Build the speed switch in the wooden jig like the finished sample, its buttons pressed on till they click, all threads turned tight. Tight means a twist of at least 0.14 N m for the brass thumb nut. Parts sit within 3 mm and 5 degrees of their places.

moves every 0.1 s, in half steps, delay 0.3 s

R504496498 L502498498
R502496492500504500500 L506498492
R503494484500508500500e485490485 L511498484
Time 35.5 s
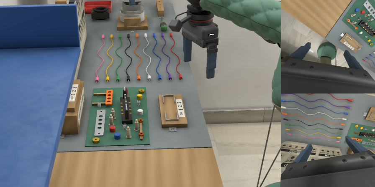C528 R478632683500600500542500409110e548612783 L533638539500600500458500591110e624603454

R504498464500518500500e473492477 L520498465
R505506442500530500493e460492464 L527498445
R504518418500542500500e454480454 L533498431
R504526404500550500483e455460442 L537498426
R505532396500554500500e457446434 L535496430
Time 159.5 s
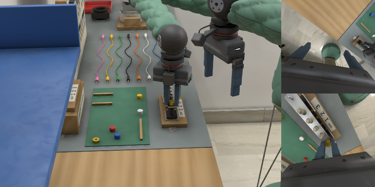C528 R517684574500600500595500469020e494618697 L544637514500600500458500591110e645611444

R502496502500578500500
R502496502500606500500e506476492
R502496502500610500500
R502496502500614500500e506474490
R502496502500614500500
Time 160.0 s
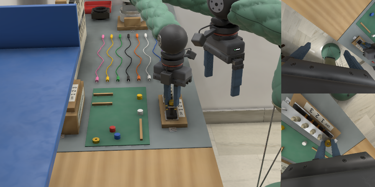C528 R517684574500600500571500430020e495614697 L544637514500600500458500591110e645611444

R502496502500614500500e508474490
R502498502500612500500
R502496502500612500500e511472488
R502496502500612500500
R502496502500614500500e511468486
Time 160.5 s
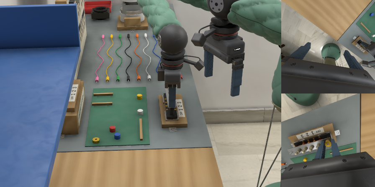C528 R517684574500600500476500403020e498606697 L545637514500600500458500591110e645611444

R502496502500616498500
R502496502500616498500e515464485
R502496502500616500500
R502496502500618500500
R502496502500618500500e517464481
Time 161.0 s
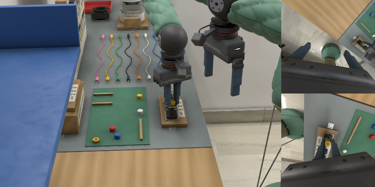C528 R517684574500600500404500472020e502596695 L544637514500600500458500591110e645611444

R502496502500618500500
R502496502500618500500e523456475
R502496502500618500500
R502496502500620500500e529452471
R502496502500618500500
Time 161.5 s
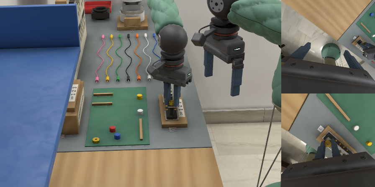C528 R517684574500600500429500571020e508584692 L545637514500600500458500591110e645611444

R502496502500616500500e534452465
R502496502500618500500
R502496502500618500500
R502496504502620500500e544446452
R500496504502618498500
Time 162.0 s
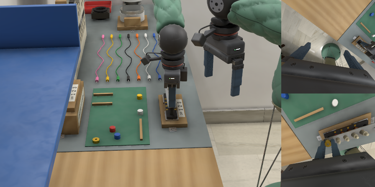C528 R517685574500600499529501596020e518569686 L545637514500600500458500591110e645611444

R500496504500606500500
R502496502500560500500
R502496502500520500500
hold
hold
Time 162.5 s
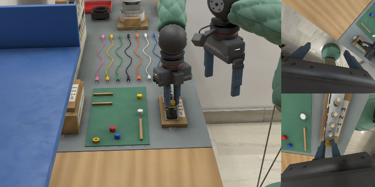C528 R517684574500600500593500536020e531556677 L545637514500600500458500591110e645611444

R502496504500500500510
R502496502500500500505
hold
hold
R500498504
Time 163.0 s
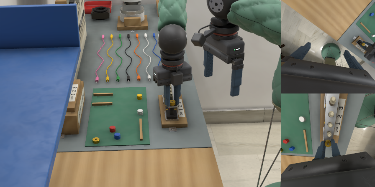C528 R517684574500600500594500534030e531556677 L545637514500600500458500591110e645611444

hold
R500498502500486500500
R502498502500444500500
R502498502500404500500
R500498504498386500500e439566529
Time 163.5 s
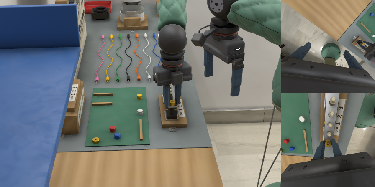C528 R517684574500600500593500538025e530556677 L545637514500600500458500591110e645611444

R500498502498384500500
R502496502500382502500
R502498502500384502500
R502498502500384500500e455566516
R500498502500384500500
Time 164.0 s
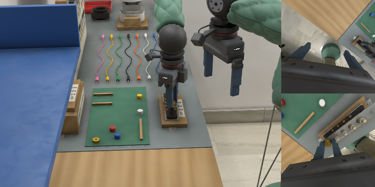C528 R517684574500600500521500598025e517570686 L544637514500600500458500591110e645610444

R502498502500386500500e461558510
R502498502500386498500
R502498502500386500500e468554507
R500498502498386500500
R502496502500386500500e474550505
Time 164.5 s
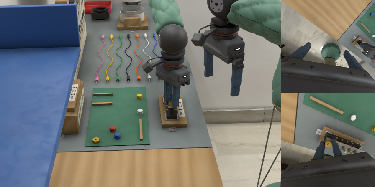C528 R517684574500600500425500566025e507585692 L544637514500600500458500591110e645610444

R500498502500384500500
R502498502500384500500e478546501
R502498502500384498500
R502496502500386500500e480544499
R500498504500384500500
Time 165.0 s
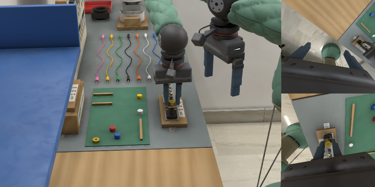C528 R517684574500600500406500467025e502597695 L545637514500600500458500591110e645611444

R500498502500384500500e482542499
R502498502500384500500
R502498502500384500500e484540497
R502498502500386500500e486536497
R502496502500384500500
